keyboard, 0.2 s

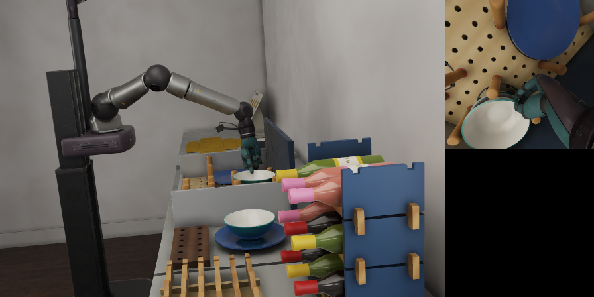R 72 439 1737, 11 65 -75, 1 75 66, 0, tips 13 38 124, 23 52 125, 4 53 126, -10 43 56, -22 41 51. Base. Camera 556, -2 19 98, 100 8 0

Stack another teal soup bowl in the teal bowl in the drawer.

> f4 s1 i1
